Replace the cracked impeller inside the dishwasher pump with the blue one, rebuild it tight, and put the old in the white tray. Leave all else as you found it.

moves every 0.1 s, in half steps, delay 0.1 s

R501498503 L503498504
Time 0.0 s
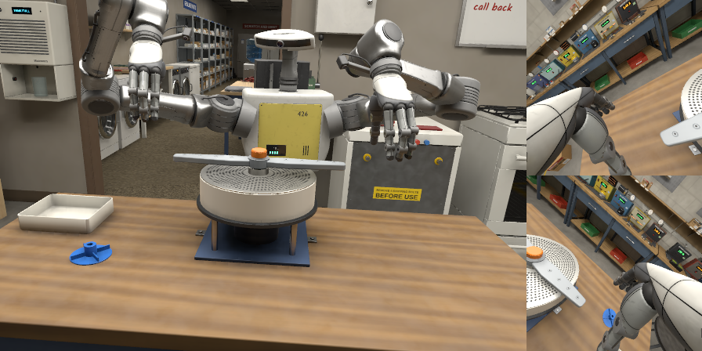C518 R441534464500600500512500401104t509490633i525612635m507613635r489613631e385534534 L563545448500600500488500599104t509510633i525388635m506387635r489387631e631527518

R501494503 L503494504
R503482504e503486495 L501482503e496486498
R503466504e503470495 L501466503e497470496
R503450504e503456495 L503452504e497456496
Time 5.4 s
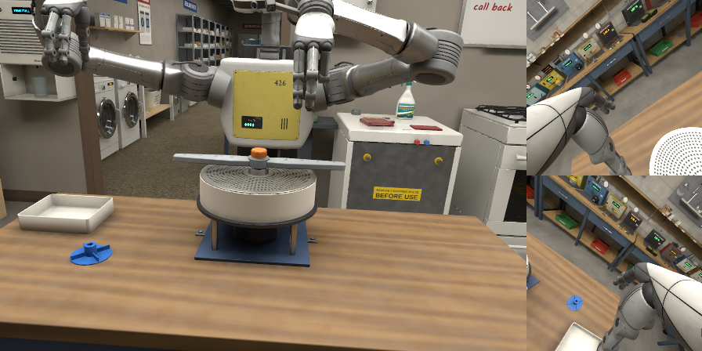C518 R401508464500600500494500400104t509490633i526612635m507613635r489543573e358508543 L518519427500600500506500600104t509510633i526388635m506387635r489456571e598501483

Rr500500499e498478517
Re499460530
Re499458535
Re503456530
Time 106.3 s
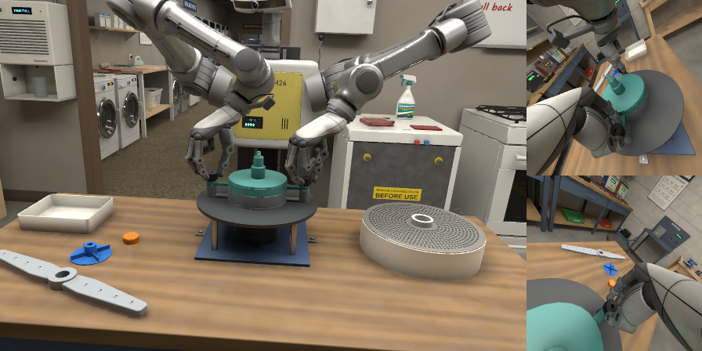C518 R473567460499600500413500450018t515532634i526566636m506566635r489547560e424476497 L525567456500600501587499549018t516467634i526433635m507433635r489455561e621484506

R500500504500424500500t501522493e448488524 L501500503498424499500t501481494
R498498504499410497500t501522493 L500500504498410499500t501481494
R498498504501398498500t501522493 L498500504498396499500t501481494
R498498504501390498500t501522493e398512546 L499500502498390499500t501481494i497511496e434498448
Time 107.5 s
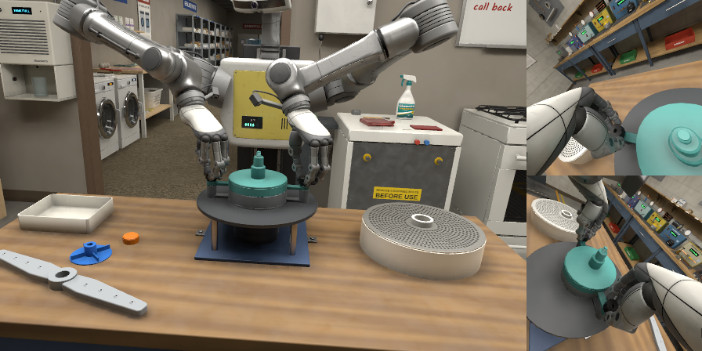C518 R473567460499600499564500423018t516533634i526567636m506567635r489547560e384485516 L525567457499600500436500577018t516468634i525434635m506434635r489453560e591483488

R499498502501496498500t500521493 L501498503t500483495i499508497m500510496
Rt500521493 Lt500485496i499507498m500509497
Rt500521493 Lt499486496i499506498m500508497
Rt500516496i498489497m500494498 Lt500489497i499505498m500506497
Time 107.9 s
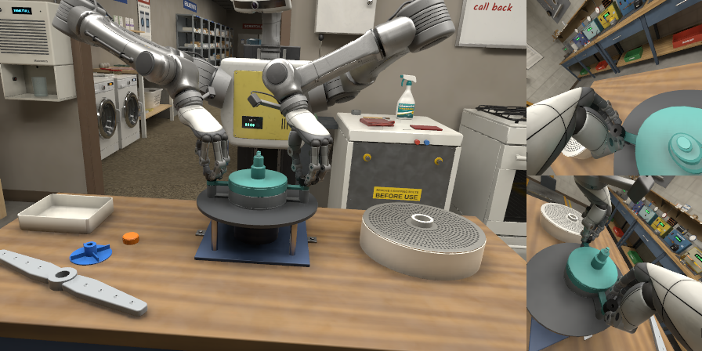C518 R473567460500600500566500425018t516533634i526567636m506567635r489547560e384486516 L525567457500600500434500575018t515468634i526434635m507434636r489453560e590483488

R501498503500502500500t500505499i499496499m500498499 Lt500496499i500502499m500502499
R501498503500504500500t500499500i500501500m500501500 L501498503500502500500t500501500i499500500m500500499
R501498503500506500500 L501498503500504500500i500499500m500499500
R501500503500508500500i500501500m500501500 L501498503500508500500t500501500
R501500503500516500500t500499500i500501500 L501498503500518500500i500499500m500499500e513500504
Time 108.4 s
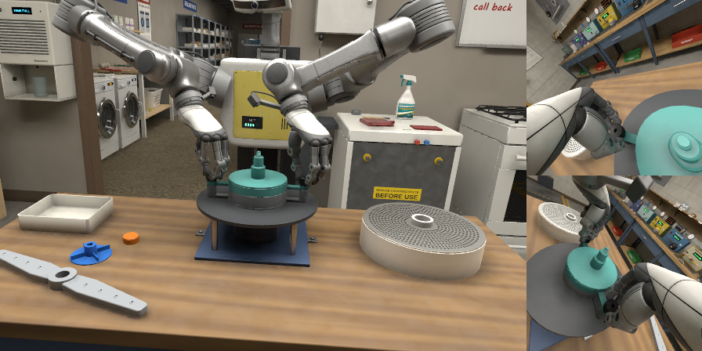C518 R473567460500600500564500423022t515531634i527568636m506569635r489547560e384485516 L525567457500600500436500577022t515470634i526432635m507432636r489453560e591483488

R500498504502530501500t500497500i500503500m500503500 L501498503500532500500t500503500i500497500m500497500
R502498505502556501500t499493500i499508499m500507500r500499503e531482482 L501498503501556503500t499506500i500492500m500491500r500501503
R503498504499580502500t499493500i499511499m500509500r500497506 L501500503501578503500t499507500i500492500m500489499r500503506
R504498500499596502500t499496500i499509499m500506500r500497507 L504500502499594502500t499504500m500492499r500503507e596528536
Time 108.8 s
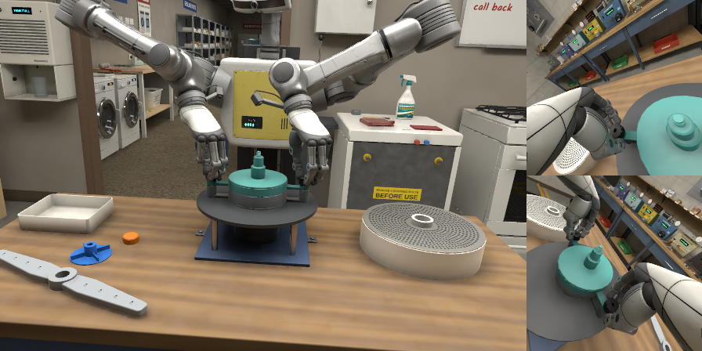C518 R472567460500600501539501408031t515526634i526574636m506574635r489546562e390481513 L525567457500600500461500592031t515474634i526426635m507426636r489454562e601485491

R504498500499606502500i500503500r500498507 L504500502499606502500t500501500m500498500r500502507
R504498502501610503500i500498500 L504500502501612503500r500501505
R502498501500612504500r500500503 L504498502501612503500e581518553
R501498503500606504500r500500502 L502498501501606503500r500500502
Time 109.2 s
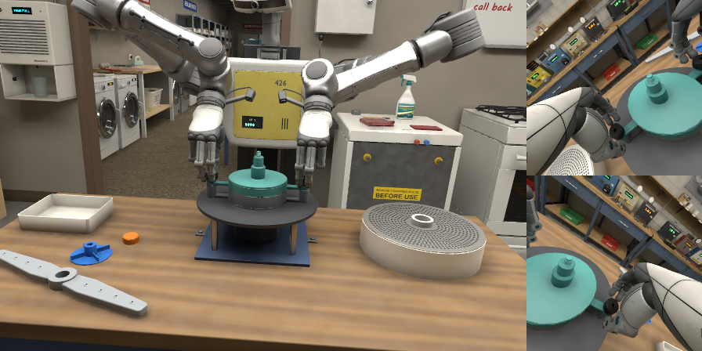C518 R473567460501600501466501406038t514524634i526579635m506578635r489543570e409476503 L525567457501600501534499594038t514476634i526423635m507422635r489457570e619490501

R498498504501596503500 L499498502501596503500
R498500504501588503500e575506470 L496498503501588503500e493458519
R498500504501580503500 L497494501501578503500
R500498504501572503500 L499494497499570502500e484488492
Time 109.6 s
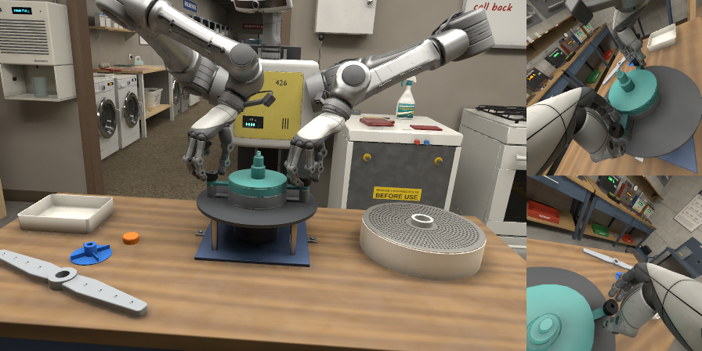C518 R473567460500600500419500442038t514524634i526578635m506578635r489543571e421477498 L526567457501600501582498558038t514476634i526423635m507422635r489457571e622486505

R498500504502568501500 L498496499499568502500e505550476
R500500500500578500500 L497500501500578500500e510590461
R500500500500592500500 L498498504502594501500
R499500502502602501500e524532478 L497496505502606501500
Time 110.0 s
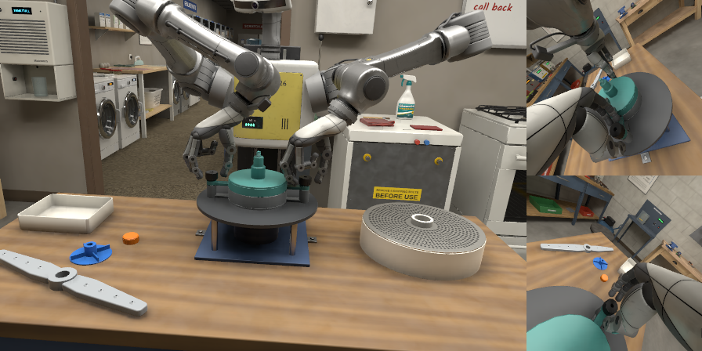C518 R473567460500600500400500500038t514524634i526578635m506578635r489543571e430482492 L526567456501600499600499502038t514476634i526423635m507422635r489457571e621495499

R496500503501608498500e517528484 L496496505502612501500
R496498503500612500500 L496498505501614498500
R496498503500612500500 L496500505501614498500e409540436
R497500501501610498500 L496498503502614496500
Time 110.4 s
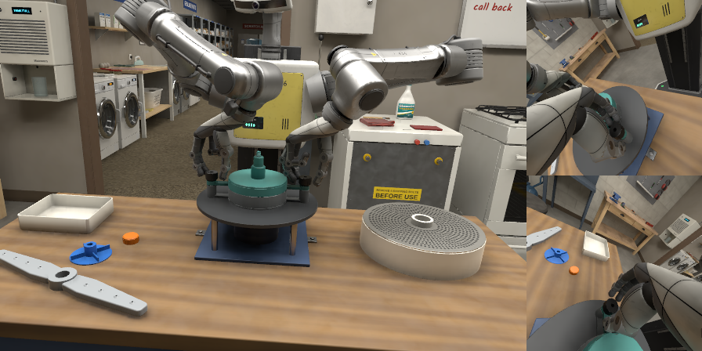C518 R473567460499600500429499570038t514524634i526578635m506578635r489543571e430488490 L526567457499600499572500431038t514476634i526423635m507422635r489457571e608506487

R496500503501610498500 L499498502502612496500e399514451
R496498503501598498500 L499500502500598496500
R496498503499578497500e456510508 L499498502499578497500e431502473
R498498504499554497500 L501498503499556497500
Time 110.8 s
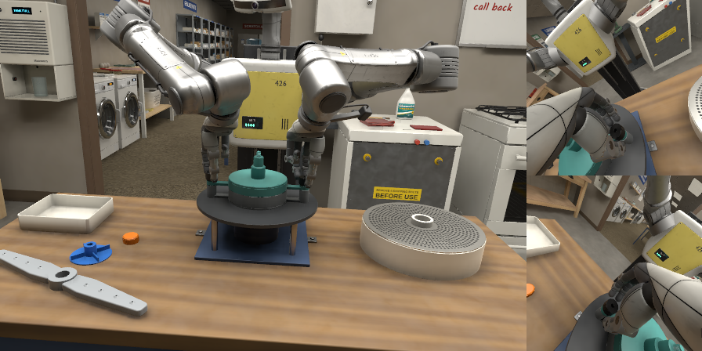C518 R473567460499600501486499599038t514524634i526578635m506578635r489543571e423491490 L525567457498600500514501401038t514476634i526423635m507422635r489457571e595508481

R501498503498534499500 L504498502499536497500
R501500503500518500500 L504498502499518497500
R501500503 L502498501499506497500
hold
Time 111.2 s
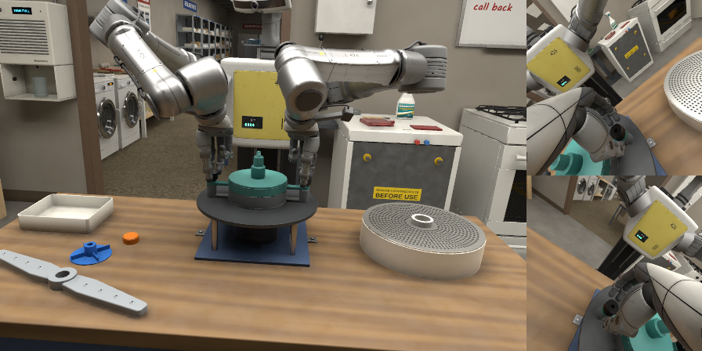C518 R473567460499600500515500599038t514524634i526578635m506578635r489543571e417491492 L525567457499600501485500401038t514476634i526423635m507422635r489457571e589508479

hold
Rt500501500
Rt501504500i500496500m500496500 Lt501497500i500504500m500504500
R501498503498498499500t501506500i500495500m500495500 L501500503t501495500i500505500m500505500
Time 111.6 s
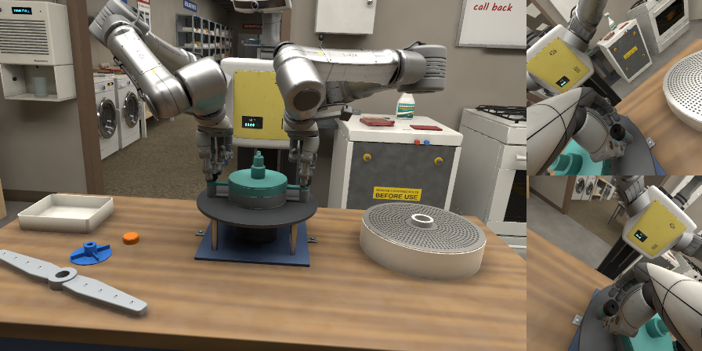C518 R473567460500600500515500599036t514525634i526577635m506577635r489543571e417491492 L525567457500600500485500401036t514476634i526423635m507423635r489457571e588508479

Ri500495500 L501500503500498500500i500505500m500505500
R501498503500498500500t501505500i500495500m500495500 Lt501496500i500505500m500505500
Rt501504500i500495500m500495500 L499498502500498500500t501497500i500505500m500505500
R499498502500498500500t500499500i500495500m500495500 L499498502500498500500t501497500i500505500m500505500
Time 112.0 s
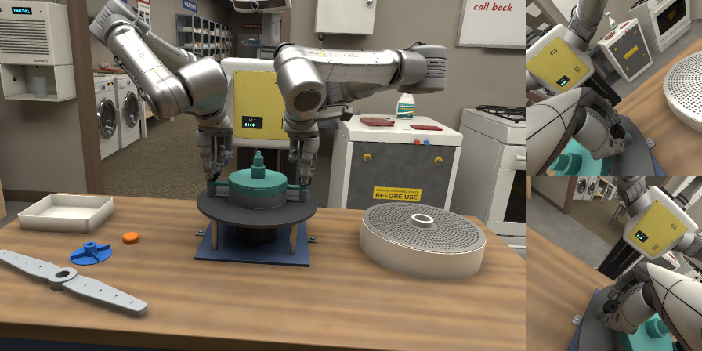C518 R473567460500600500514500599024t515530635i526570636m506571635r489543571e417491492 L525567457500600500486500401025t515471634i526430635m507430635r489457571e589508479

R499498502500494500500t500499500i500495500m500495500 L501498503500494500500t501496500i500505500m500505500
R501498503500490500500i500499500m500495500 L501498503500490500500t500501500i499500500m500503500
R501498503500476500500t501509498i499496499m500497499r500500499 L501498503500478500500t500493498i499504499m500504498r500500499
R499500502500460500500t502517495i499493497m500494496r500500497 L502500501500460500500t501484495i498507497m499507496r500500497
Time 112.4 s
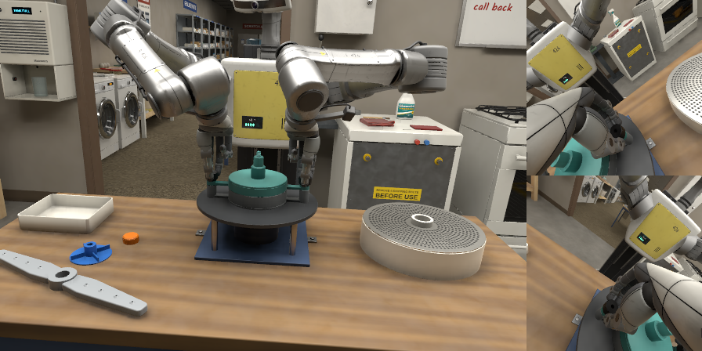C518 R473567460500600500505500600021t515530634i526568636m506567636r489543571e419491491 L525567457500600500494500400022t515471634i526432636m507432636r489457571e590508479

R501500503500432500500t502520494i498491497m500493496 L502500501498430499500t502481494i499509497m499508496e543492516
R501498503498406499500t501515496i499493498m500494497r500500497 L501498503498406499500t501484496i499507498m499506498r500500497
R500498504497392501500t501514497r500500497e556480494 L503496504499392502500t501484495i499509497m500507497r500500497e581482539
R501498503499390502500t501516496i499492498r500500497 L503498504499390502500t501482495i498510497m500508497r500500497
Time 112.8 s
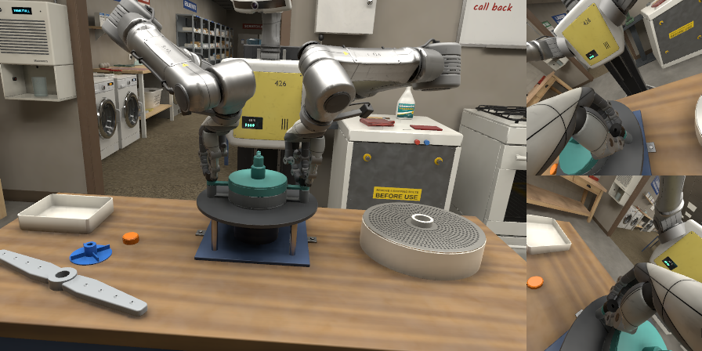C518 R473567460501600500448501586019t516532634i526567635m506567635r489544567e427489490 L525567456501600500551500414019t516468634i526433635m506433635r489457567e602505485

R500498504499390502500t501518495i498491497m500492497r500500497 L501498503499390502500t501481494r500500497e583470554
R500498504499390502500t501520493i498490496r500501497 L501498503499390502500t501481494r500499497
R498498504500392500500t501520493m500491496r500501497e507464517 L501498503499390502500t501481494r500499497e562448559
R498498504500394500500t501520494r500501497 L501498503497392501500t501481494r500499497
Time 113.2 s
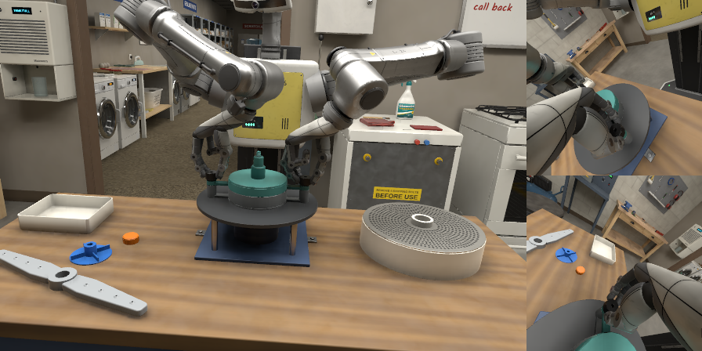C518 R473567460500600501403500525018t516533634i526567635m507567635r489544563e431482492 L525567456501600501597499475019t516468633i526433635m506433635r489456563e617497496

R498498504498408499500t501519494 L501498503497406501500t501482494
R498498504498424499500t501519494r500501498 L499498502497424501500t501482494i498511496m500509496r500499498e500430538
R498498504500434500500t501519494 L501498503499434502500t500482494
R498498504500434500500t501519494r500502499 L500498504500434500500t500482494r499499499e501474516
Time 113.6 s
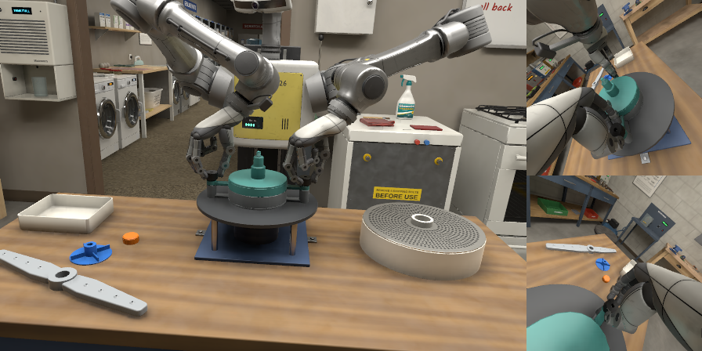C518 R473567460500600501406500467018t516533634i526567635m507567635r489545561e427477496 L526567456500600501594499533019t516467633i526432635m507433635r489455561e619483505

R498498504498430499500t501519494 L499500506500432500500t500482495r499499499e522532500
R500498504498430499500t501519494 L500500504498430499500t500482495e526558488
R499498502498422499500t500519494m499492497e445490527 L500498504497420501500t500482495
R499498502501406498500t500519494 L498498504498404499500t500482495i498511497
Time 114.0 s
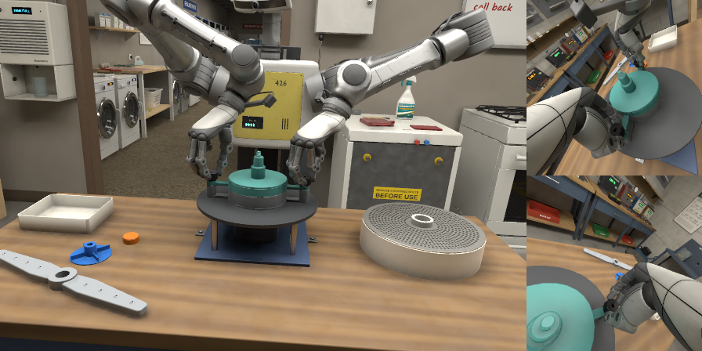C518 R473567460499600500428500430018t516533634i526567635m507567635r489547560e421474499 L526567457500600501572499569018t516467634i526432635m507432635r488454560e623487505

R498498504501396498500t500519494 L498498504498394499500t500482494
R498498504499392497500t500519494i499490497e398516546 L497498501498392499500t500483494e424490445
R498498504499392497500t500519494 L499498502499392497500t500482494
R498498504499392497500t500519494 L499498502499392497500t500481494e390472447
